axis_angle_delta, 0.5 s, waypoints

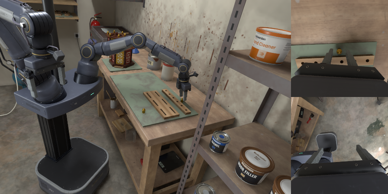R 330 -331 1187, 0 0 -100, 0 -100 0, 110. L 684 363 933, 12 12 -99, 70 -71 0, 42. Base. Camera 897 -729 1546, -35 79 -51, 89 45 10

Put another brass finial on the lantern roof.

right position: 0.0 0.0 0.0
left position: -0.1 0.0 -1.9; gripper: 0.2
base: 0.0 0.0 0.0
